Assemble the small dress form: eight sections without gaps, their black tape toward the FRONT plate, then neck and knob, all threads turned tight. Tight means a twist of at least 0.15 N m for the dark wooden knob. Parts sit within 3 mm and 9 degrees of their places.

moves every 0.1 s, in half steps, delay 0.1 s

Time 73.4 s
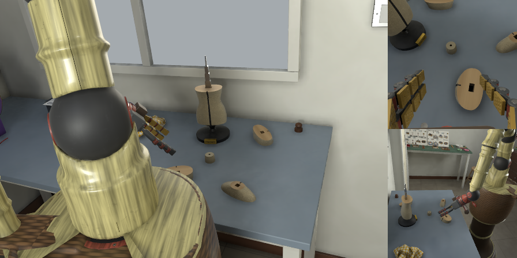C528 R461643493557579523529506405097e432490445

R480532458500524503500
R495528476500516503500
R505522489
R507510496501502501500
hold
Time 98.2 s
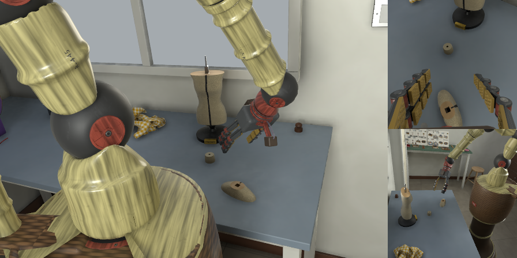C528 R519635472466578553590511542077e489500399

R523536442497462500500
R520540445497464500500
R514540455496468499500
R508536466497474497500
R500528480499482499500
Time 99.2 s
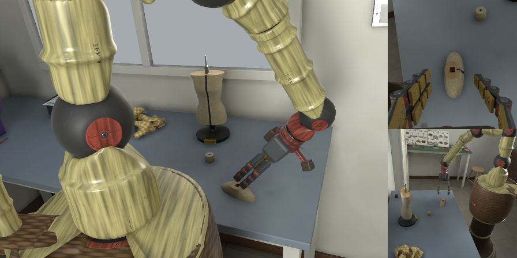C528 R525651455448579532565513575078e506513403

hold
hold
R497496500
R494496500
hold
hold
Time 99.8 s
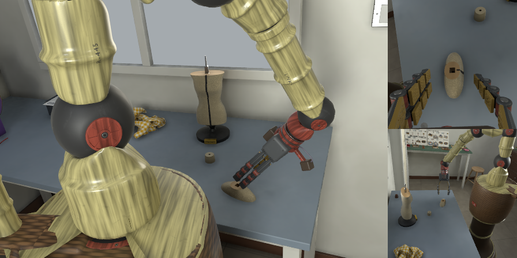C528 R525651456448579532565513575077e506513403

hold
R490508502500504500500
R483520506500508500500
R473532510500508500500
R472538515500506500500
R471540516
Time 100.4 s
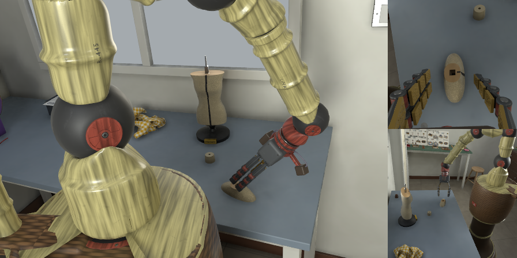C528 R522655457449579534568513572077e506515404

R472536515501502499460
R478528512501502499460
R485520507501500499460
R490508504
hold
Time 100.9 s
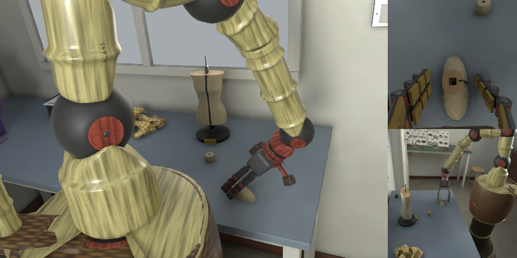C528 R516664461450579535569513571077e506520408

R499496499500502500460
R497496497500502500460
R497498497500500500461
hold
R499498499
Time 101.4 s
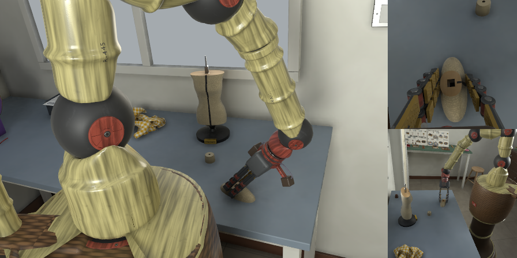C528 R516665461450579535569512571046e506521408

hold
hold
R500484500
R500468503500502500500
R497444511500510500500
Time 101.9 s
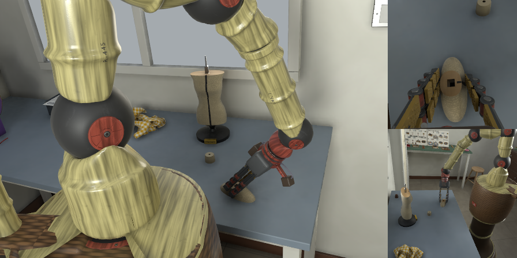C528 R516664461450579535569513571045e505520408

R492428523500520500500
R492424534500530500500
R492430543500536500500
R491440547501538501500
R494446547501540501500
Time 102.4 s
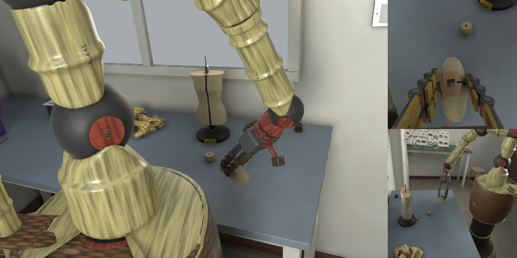C528 R515648468458579544582512555045e495507404

R492450545501540501500
R494450547500540500500
R492448545500540500500
R492446545500538500500
R492446545501538499500
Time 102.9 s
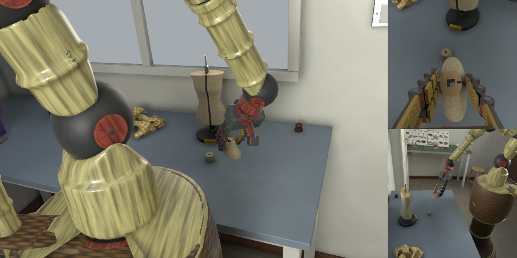C528 R513635481477579556597513522045e482497400

R495446545501540499500
R494446544501540501500
R494446544501540501500
R494448547501538499500
R494450547501538499500
